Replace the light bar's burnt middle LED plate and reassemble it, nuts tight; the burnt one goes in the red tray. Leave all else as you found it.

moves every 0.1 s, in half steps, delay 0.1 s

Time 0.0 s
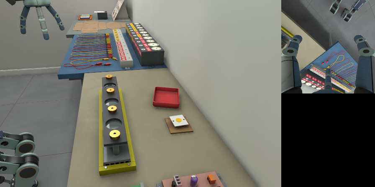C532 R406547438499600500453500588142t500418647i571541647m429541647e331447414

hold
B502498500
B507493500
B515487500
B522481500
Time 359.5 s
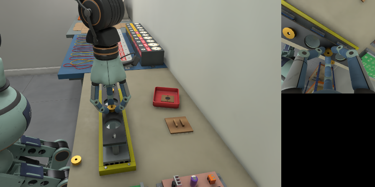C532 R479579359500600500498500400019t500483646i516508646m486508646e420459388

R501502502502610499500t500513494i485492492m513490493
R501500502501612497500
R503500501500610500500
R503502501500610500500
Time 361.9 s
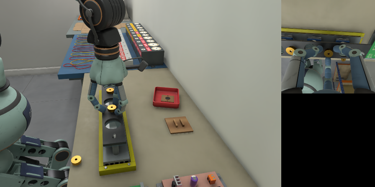C532 R479580359500600499494499400034t500475646i521512646m479512646e420459388

R500500500501382502500
R500500500498382501500
R500500500498380501500
R500500500500384500500
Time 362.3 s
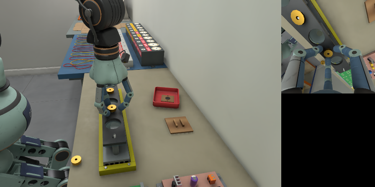C532 R479579359500600500574500433034t500475646i522512646m479512646e420459388

R500500500500380500500
R500500500498382501500
R500500500498380501500
R500500500498380501500
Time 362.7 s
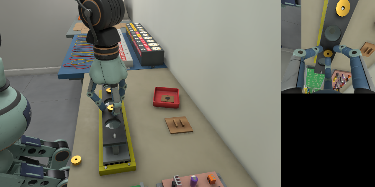C532 R479579359500600500599500515034t500475646i522512646m479512646e420459388

R499500498498382501500
R500500500498382501500
R500500500500380500500
R500498500500380500500
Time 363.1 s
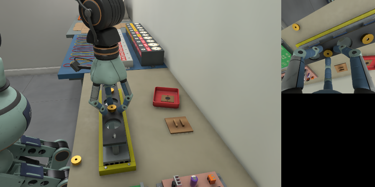C532 R479579359500600500550500586034t500475646i522512646m479512646e420459388

R499498498498380501500
R500500500498384501500t500504500i497498500m504498500
R500500500498380501500
R500500500500388500500m504498500
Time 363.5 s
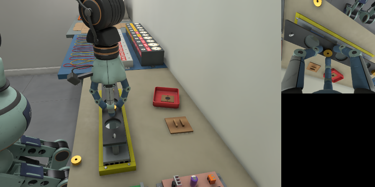C532 R479579359500600500463500593030t500477646i520512646m480511647e420459388

R500500500500434500500t500504500i497498500m504498500
R500500500500484500500i497498500m504498500
R500500500500546500500t500504500i497498500m504498500
R500500500500594500500t500499501i496498501m500499500
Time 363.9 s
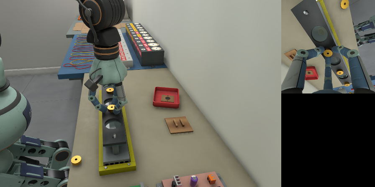C532 R479579359500600500434500575023t500481646i517510646m484510647e420459388

R500500500500614500500t500501500i499500500m501498499
R500500500502618499500t500506497i493496496m508494495
R500502500502618499500t500512494i487493492m516490491
R499500498500618500500t500516492i482490489m520487488
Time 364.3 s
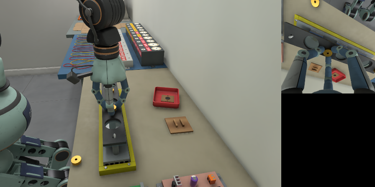C532 R479579359500600500512499599020t500481646i515508646m485510646e420459387

R500500500500620500500t500514493i484491490m518487489
R500500500502618499500
R499498498502620499500i484491491
R499498498500618500500
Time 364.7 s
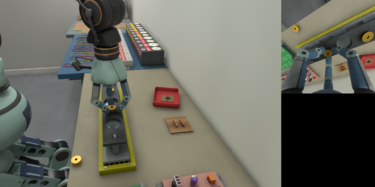C532 R479580359500600500585499552018t500482646i515508645m486510646e420459387

R498498501500618500500
R498500501502618499500
R498500501502616499500
R498498501502618499500
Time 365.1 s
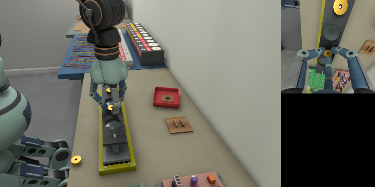C532 R479580359500600500594500467018t500483646i515509645m486510646e420459388

R498498501502620499500
R498500501502618499500
R498500501502616499500i484490490m516486489
R498498501500616500500
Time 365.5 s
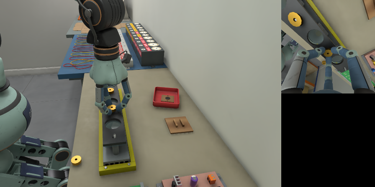C532 R479580359500600500532500405018t500483646i515509646m486510646e420459387

R499498503500616500500
R501500502502618499500
R501498502502618499500
R501498502500620500500
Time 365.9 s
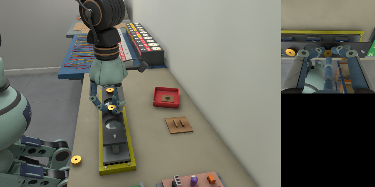C532 R479580359500600500448500415018t500482646i515508645m486510646e420459387

R501500502500620500500
R501498502502616499500t500510495i488493493m512489492
R500498500501618497500t500504499i496497498m504496498
R500500500500610500500t500499500i501501500m499501500
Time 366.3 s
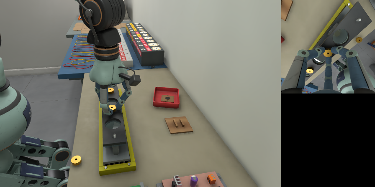C532 R479580359500600501401500488019t500482646i515508645m486510646e420459387

R501500502500568500500t500497500i503502500m497502500
R500500500500524500500t500496500i503502500m496502500
R500500500t500497500m497501500
Ri502501500m496501500
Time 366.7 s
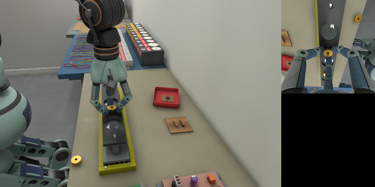C532 R479580359500600500405500530026t500478646i518510646m483512646e420459387

Rt500498500i502502500
Rm497500500
R500500500500492500500i502501501
R500500500500450500500
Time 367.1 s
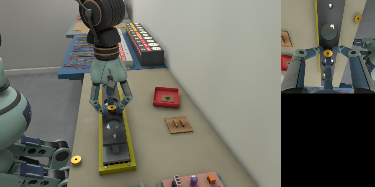C532 R479580359500600500404500529031t500476646i520512646m480512646e420459387

R500500500498406501500
R500500500498386501500
R500500500500382500500
R500500500500384500500
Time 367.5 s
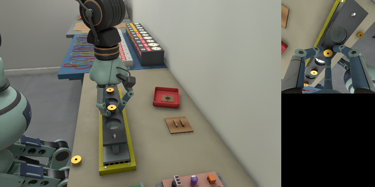C532 R479580359500600500408500460033t500476646i521512647m479512646e420459388

R500498500500384500500
R500498500500382500500
R500500500498380501500
R500502500498384501500
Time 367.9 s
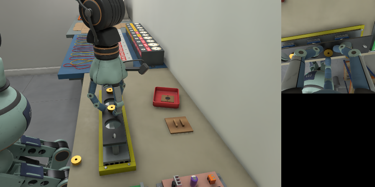C532 R479579359500600500472500404033t500476646i521512647m479512646e420459388

R500500500500382500500
R500500500500380500500
R500500500500382500500
R502500499500382500500
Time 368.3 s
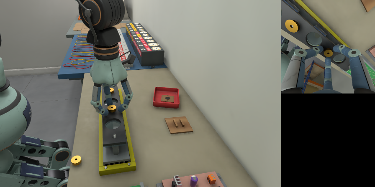C532 R479579359500600500557500418033t500476646i521512647m479512646e420459388

R502500499498382501500
R500500500498382501500
R500500500498380501500
R500500500500384500500
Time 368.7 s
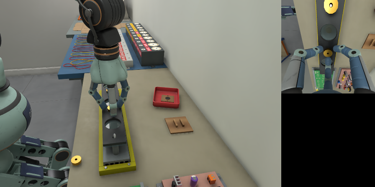C532 R479579359500600500600500493033t500476646i521512647m479512646e420459388

R500500500500382500500
R500500500498382501500
R500500500498380501500
R500500500498380501500
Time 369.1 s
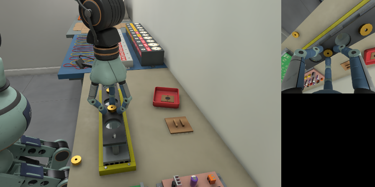C532 R479580359500600500568500573033t500476646i521512647m479512646e420459387

R500500500500382500500
R500500500500382500500
R500500500498382501500t500504500i495498500m504498500
R500500500498384501500
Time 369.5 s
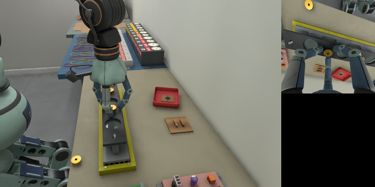C532 R479580359500600500486499599032t500476646i521512647m479512646e420459387

R500500500500388500500t500504500i495498500
R500500500500432500500t500504500i495497500m504498500
R500500500500484500500t500504501i500499500m504498501
R500500500500546500500t500499500m504498500
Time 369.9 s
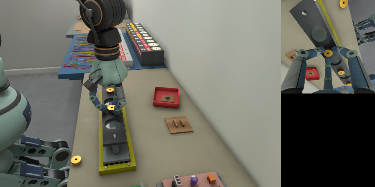C532 R479580359500600500430500571023t500481646i516511647m484510646e420459387

R500500500500594500500t500501500i498498499m501499500
R500500500500614500500t500507497i489494495m507494496
R500500500500616500500t500513494i483490491m514490491
R500500500502620499500t500516492i480488488m518488488
